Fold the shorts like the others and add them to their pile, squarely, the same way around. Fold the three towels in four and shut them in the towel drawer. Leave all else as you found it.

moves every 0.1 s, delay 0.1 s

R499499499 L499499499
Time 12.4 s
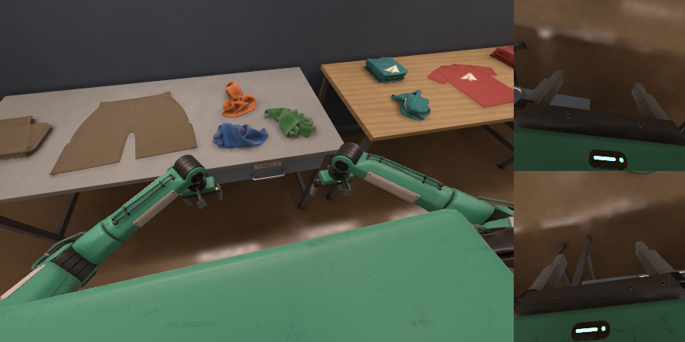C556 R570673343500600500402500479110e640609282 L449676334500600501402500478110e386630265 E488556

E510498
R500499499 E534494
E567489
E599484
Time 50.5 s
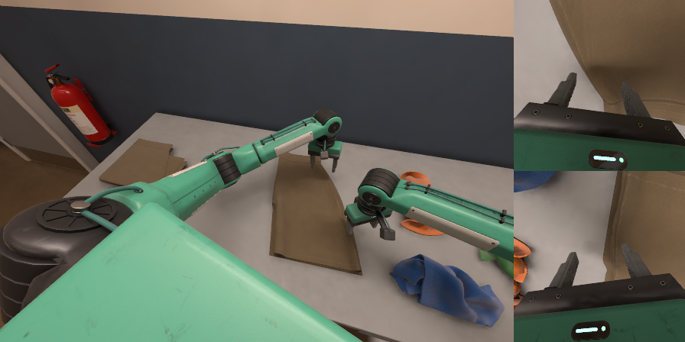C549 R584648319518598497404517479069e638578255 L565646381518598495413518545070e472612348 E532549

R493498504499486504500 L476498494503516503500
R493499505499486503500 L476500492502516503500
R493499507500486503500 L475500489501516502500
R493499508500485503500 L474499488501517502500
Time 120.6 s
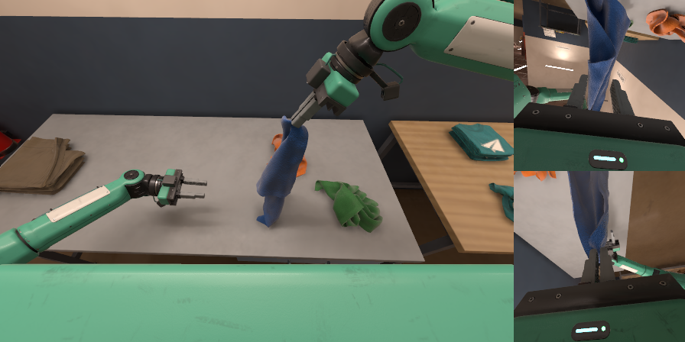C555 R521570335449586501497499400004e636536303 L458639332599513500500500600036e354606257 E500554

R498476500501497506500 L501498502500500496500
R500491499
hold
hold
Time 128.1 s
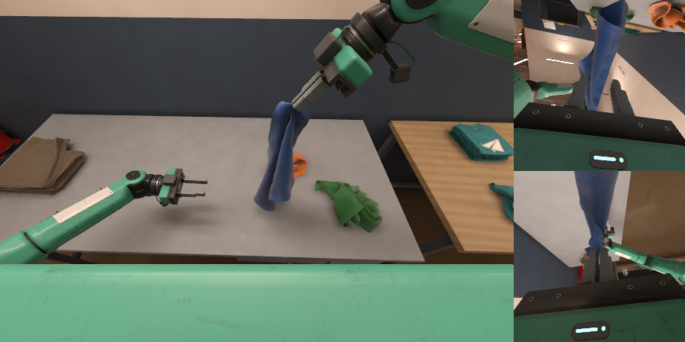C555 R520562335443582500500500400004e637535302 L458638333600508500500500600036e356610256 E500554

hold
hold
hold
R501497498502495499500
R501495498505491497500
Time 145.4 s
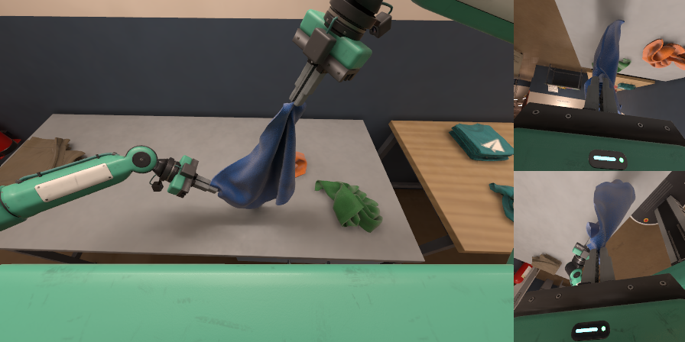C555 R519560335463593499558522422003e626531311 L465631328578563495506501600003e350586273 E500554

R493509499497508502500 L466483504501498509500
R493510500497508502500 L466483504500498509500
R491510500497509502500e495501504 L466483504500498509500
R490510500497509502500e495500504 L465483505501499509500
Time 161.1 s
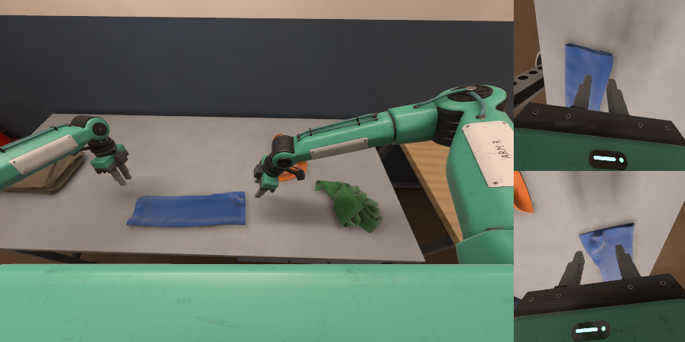C555 R501653340465594500500500400050e604563328 L378653347507596474500526597025e349578274 E500554

R500499499
hold
hold
R517499501498505497492 L515495496503499493511
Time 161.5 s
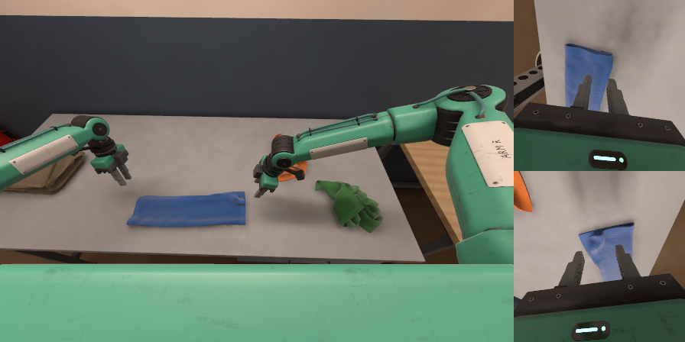C555 R500653340465594500500500400050e604563328 L378653347507596474500526597025e349578274 E500554

R532500504497510495500e516493493 L530491494505498485500
R538500504497512495500e519492491 L537488492506497483500
R537501504497512495500e520494490 L538488492506497483500
R536501506497513495500e518496490 L539489492507497482500
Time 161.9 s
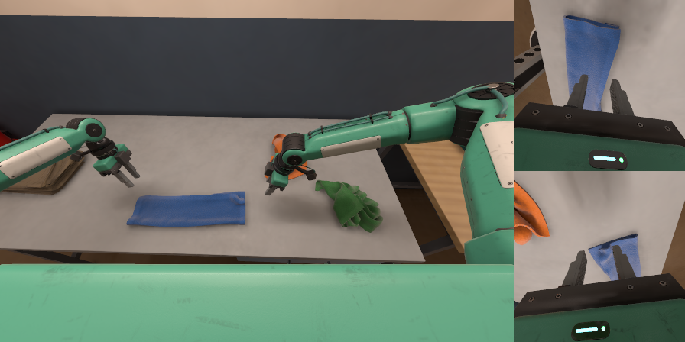C555 R513653341472596501486497401042e610561325 L390650345526595481502519598036e347577270 E500554

R535502507497513494500e516495491 L539490492507497482500
R534502506497512494500e513496492 L540491492506497482500
R533502507497512495500e512497492 L540490492506497482500
R533502507497512495500e512496492 L541490492507498482500
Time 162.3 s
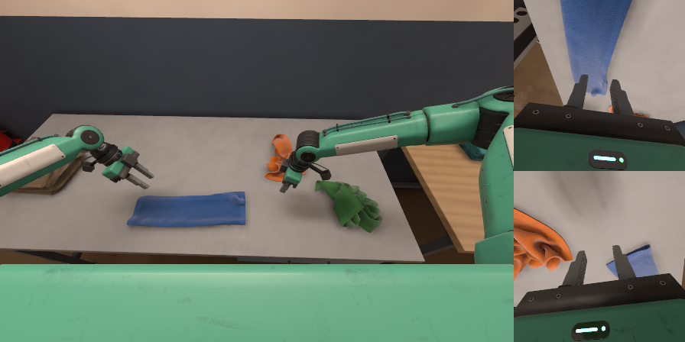C555 R529655345480598501465494407042e619558320 L409646342553585493501507600036e344576263 E500554

R533502507497512494500 L542490491507498482500
R532504507497512495500 L543491491504498482500
R530505508498512496500 L543491490502499481500
R530508508499511496500 L544491490501499481500
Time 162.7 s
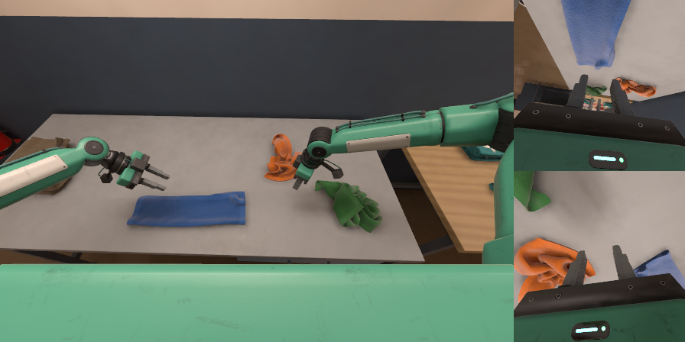C555 R542657349487599500448493415042e624558316 L426642339573568500500500600036e344579260 E500554

R529510508500511496500 L545491490500499481500e505514505
R529513509500511496500 L545491489500500482500
R528516510499512496500 L546491489500500482500
R527518510499512496500e501506499 L546492489500500481500
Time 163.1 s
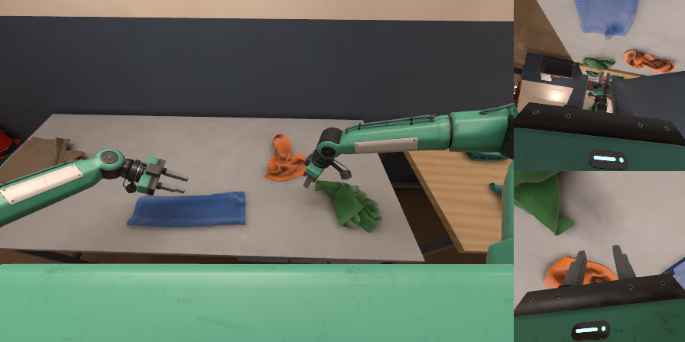C555 R553661353492600500436495423042e627559314 L443639335587549500500500600036e345583261 E500554

R526518510500511496500e498506501 L547492489500500481500
R525519511500511496500 L547492489500500482500
R524519510499511496500 L545493490500500483500
R515512505500507497500 L529496493500500489500
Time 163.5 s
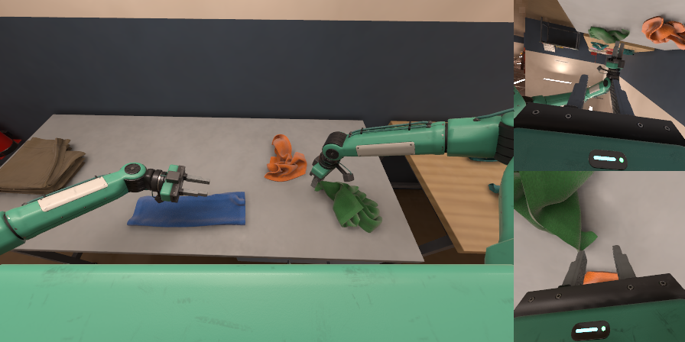C555 R565672358499600499422499437042e627564313 L465637331598521499501500600036e352600264 E500554

R505503501
L500499498
hold
hold
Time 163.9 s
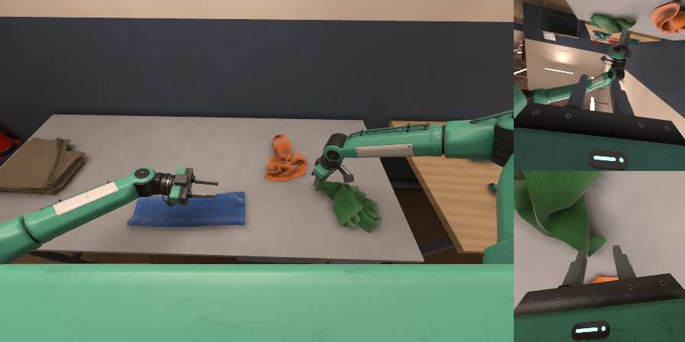C555 R566673359500600500421500439042e628564313 L468636330598517500500500600036e354602264 E500554

hold
R501500500
R500500501 L500500499
R500499500
hold
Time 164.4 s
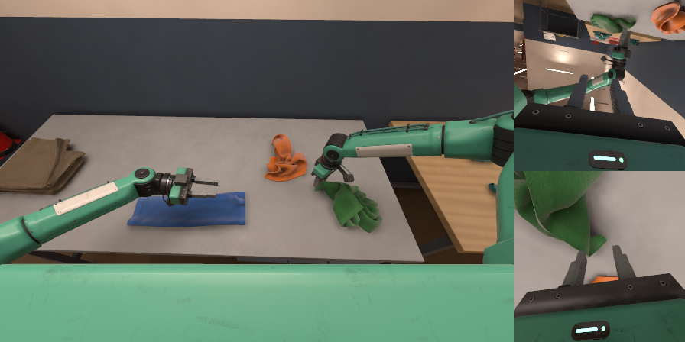C555 R566673359500600500421500439042e627564313 L468637330598517500500500600036e354602264 E500554

L500499499
hold
R501505500500500500504
R503515502
R505522504
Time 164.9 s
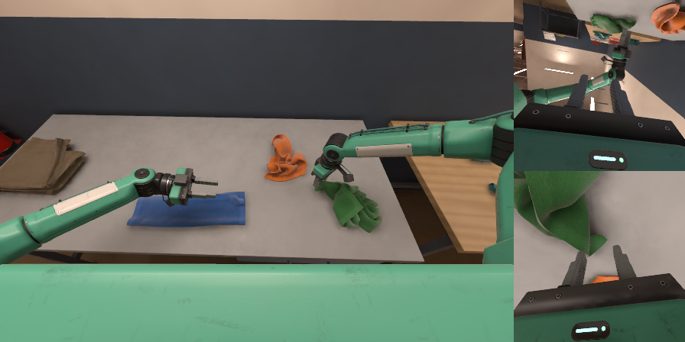C555 R566673359500600500421500439046e627565313 L468637330598517500500500600036e354602264 E500554

R506524504
R504518503e493511504
R502508500e495503504
Le499499503
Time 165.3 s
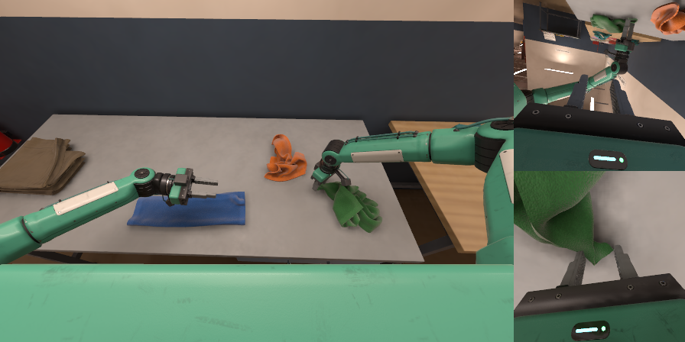C555 R568683361500600500421500439046e624570315 L468636330598517500500500600036e353602264 E500554

L500499499
hold
hold
hold
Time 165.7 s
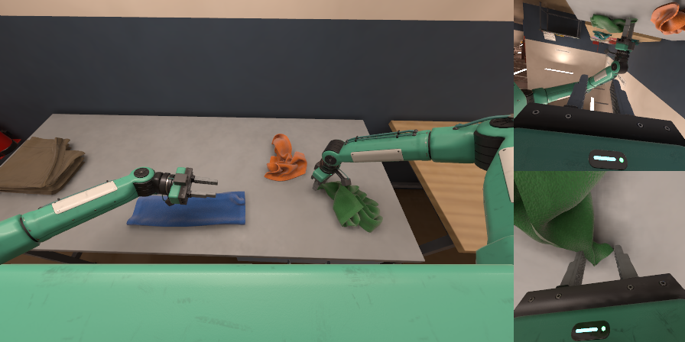C555 R569682361500600500421500439046e624569315 L468636330598517500500500600036e353601264 E500554

R500501499
R500502499
R501502499
R501502499
hold
R500502499
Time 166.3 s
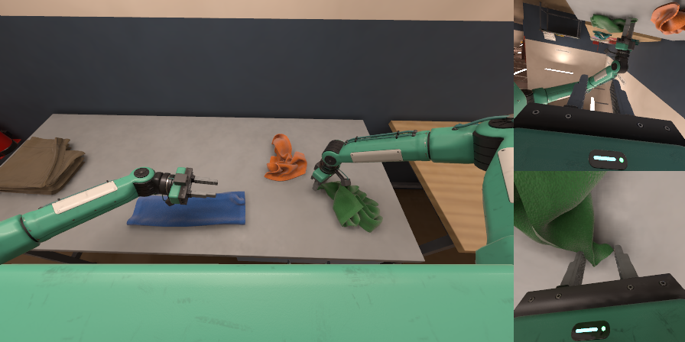C555 R569683361500600500421500439046e624569315 L468636330598517500500500600036e353601264 E500554

hold
R500502499499500501500
hold
hold
hold
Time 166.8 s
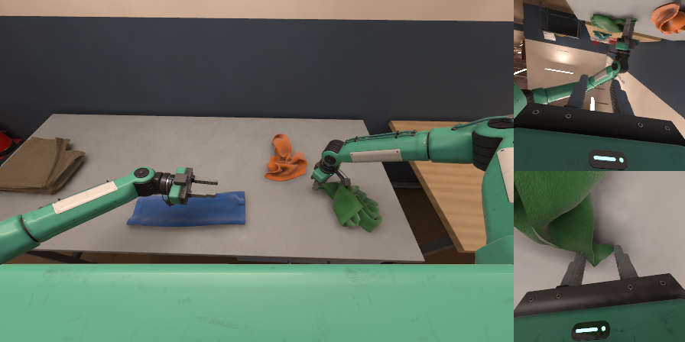C555 R569683361500600499421500439046e624570315 L468636330598517500500500600036e353601264 E500554

R501502499500499501490
R501502499500499501490
R500502499500500500490
R499502499500500500490
R499502498500500501500
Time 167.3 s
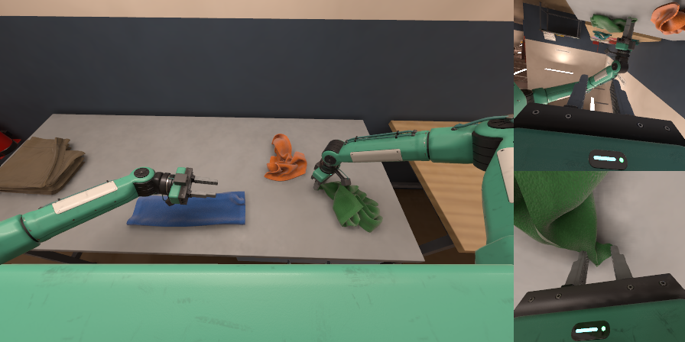C555 R569683362501600500421500438026e624570315 L468636330598517500500500600036e353601264 E500554

hold
hold
R500503498
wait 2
R500503498500500501490
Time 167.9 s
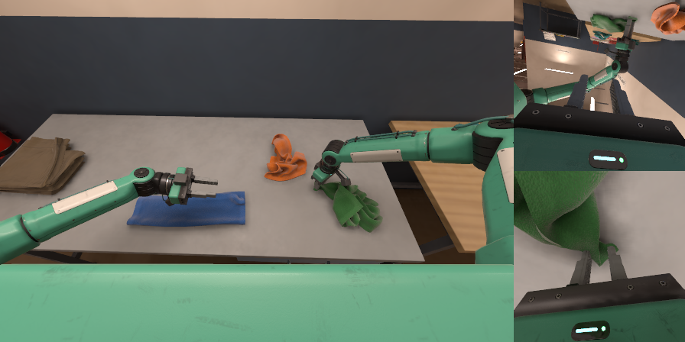C555 R569683362500600500421500438026e624570315 L468636330598517500500500600036e353601264 E500554

R500503498500500501490
R499502498499500501491
R499502498499500500492
R499503498500500500495
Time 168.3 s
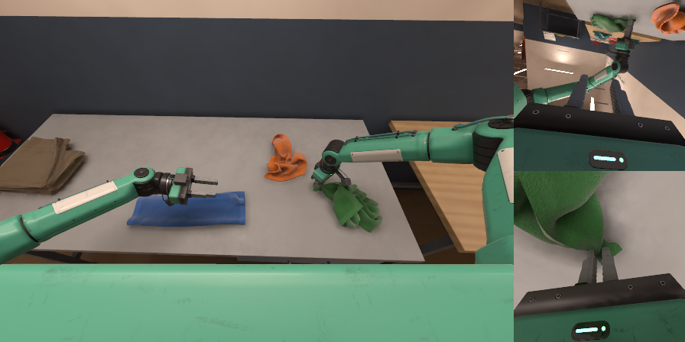C555 R569683362500600499421500438009e624570315 L468636330598517500500500600036e353601264 E500554

hold
hold
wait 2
R503485496500499501490
R506470493500498501500
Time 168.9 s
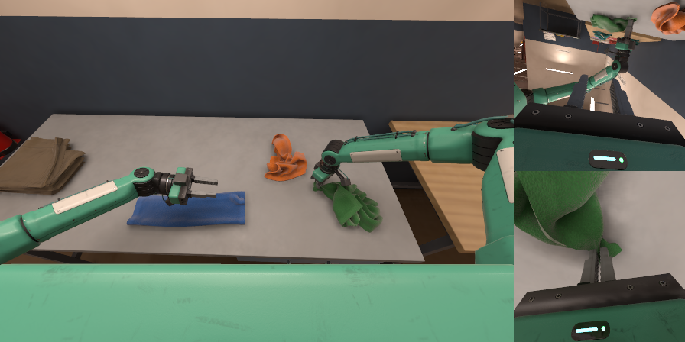C555 R569683362501600500421500439005e624570315 L468636330598517500500500600036e353601264 E500554

R507462492500498501500
R506460492500498500500e515477489
R505460493500497500500e513476490
R504461492e512479489
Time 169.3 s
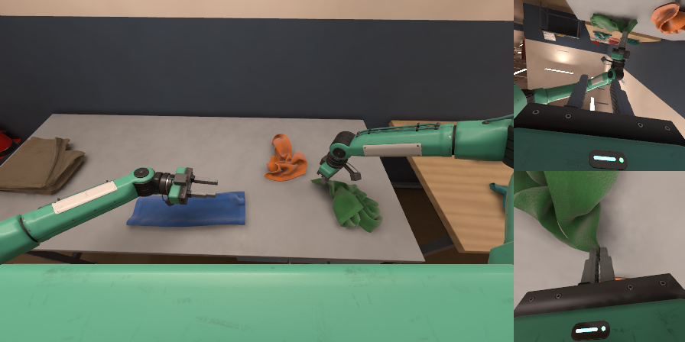C555 R571666358500600500423500436004e633558309 L468635330598517500500500600036e353601264 E500554

R504461492499498500500e513481487
R502461491500497501500e512482487
R500462490500495502500e511483487
R499461490500494502500
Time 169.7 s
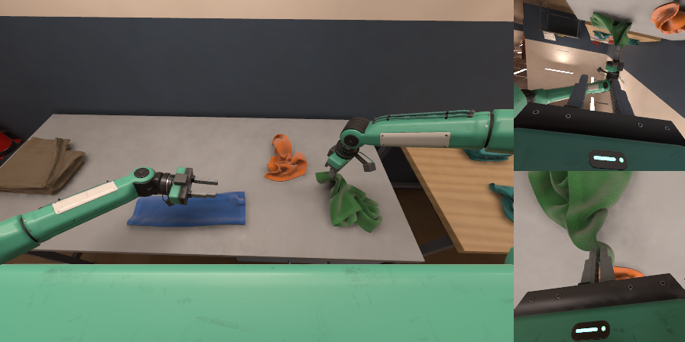C555 R573650355498600500426499433004e638551302 L468636330598517500500500600036e353601264 E500554

R498460490500493502500
R497461489500492503500
R497461488500492504500
R497461487500492504500e509487485
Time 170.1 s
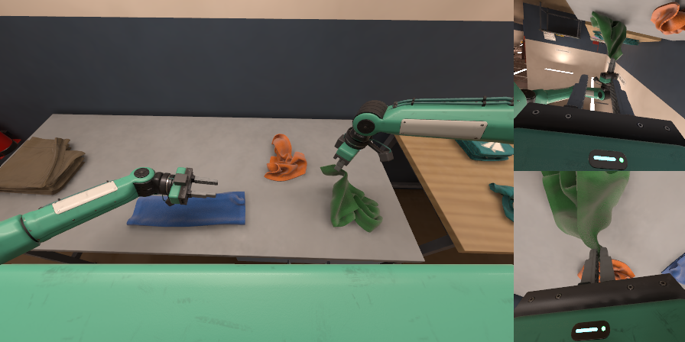C555 R572636351495600501432497426004e643547297 L468636330598517500500500600036e353601264 E500554

R496461487500492503500e507486487
R495462488500492503500e506489488
R494462488500492503500e505490489
R494462489500492503500
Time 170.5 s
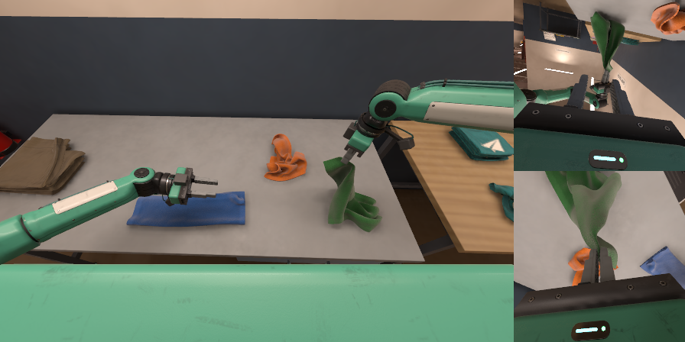C555 R570617346489599500443494418004e647540289 L468636330598517500500500600036e353601264 E500554

R493462490501492504500
R493463491501493504500
R492463492501493505500
R489463493501493505500e501489495
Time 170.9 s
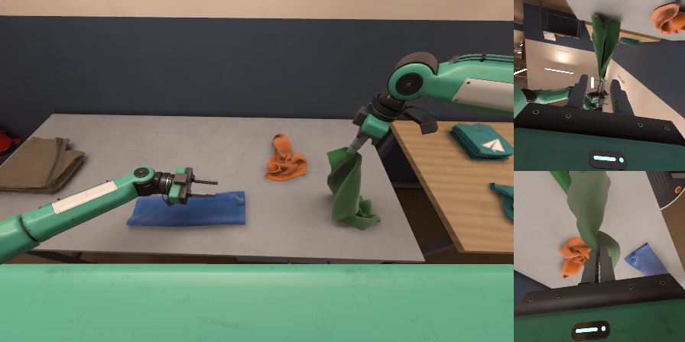C555 R567603342485599500451493413004e649538285 L468636330598517500500500600036e353601264 E500554

R487464492502492505500
R484464492502492505500
R482465493502493505500
R480465494502493505500
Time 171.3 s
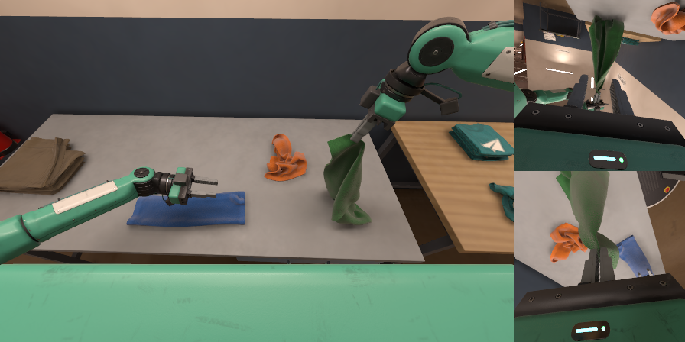C555 R562587339477597501462492408004e649534283 L468636330598517500500500600036e353601264 E500554

R478465494502493505500e492487507
R477465494501492505500e491485508
R476465494502492506500e489486509
R474466494502493506500e489487510
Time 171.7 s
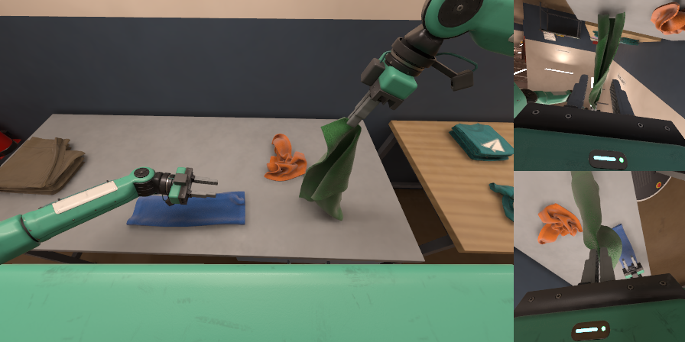C555 R553572337470596501472492404004e646529286 L468636330598517500500500600036e353601264 E500554

R473466494502493506500e486486512
R475468495502493505500
R484480497
R494492498500498501500
